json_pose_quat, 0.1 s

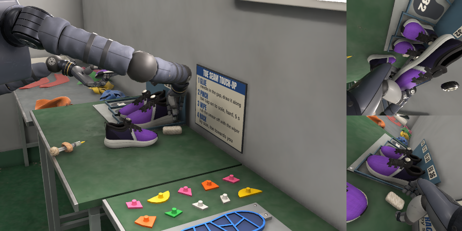R 585 -359 950, -1 -1 -100, 69 73 -1, 55, tips 15 12 124, 21 82 125, 4 82 125, -12 83 121, -28 85 109. L 487 -90 1112, 41 -83 36, -8 36 93, 17, tips 15 -31 123, 21 -65 125, 5 -62 125, -12 -57 121, -27 -88 110. Base. Camera -666 -1238 1504, 77 54 -34, 57 -82 0
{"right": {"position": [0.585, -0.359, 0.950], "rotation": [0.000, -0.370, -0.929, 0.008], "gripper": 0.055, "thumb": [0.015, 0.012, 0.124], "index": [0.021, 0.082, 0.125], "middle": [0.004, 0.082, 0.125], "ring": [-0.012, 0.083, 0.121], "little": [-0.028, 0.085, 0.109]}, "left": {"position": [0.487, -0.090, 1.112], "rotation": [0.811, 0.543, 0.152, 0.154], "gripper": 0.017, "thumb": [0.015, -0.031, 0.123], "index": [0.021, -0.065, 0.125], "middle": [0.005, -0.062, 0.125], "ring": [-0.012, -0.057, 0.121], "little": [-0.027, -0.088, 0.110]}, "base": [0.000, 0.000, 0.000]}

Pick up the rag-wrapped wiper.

{"right": {"position": [0.595, -0.345, 0.940], "rotation": [-0.004, -0.390, -0.921, 0.000], "thumb": [0.015, 0.011, 0.124], "middle": [0.004, 0.083, 0.126]}, "left": {"rotation": [0.811, 0.544, 0.150, 0.155], "gripper": 0.003, "thumb": [0.014, -0.057, 0.113], "index": [0.020, -0.047, 0.118], "middle": [0.004, -0.051, 0.120], "ring": [-0.012, -0.056, 0.120], "little": [-0.028, -0.090, 0.109]}}
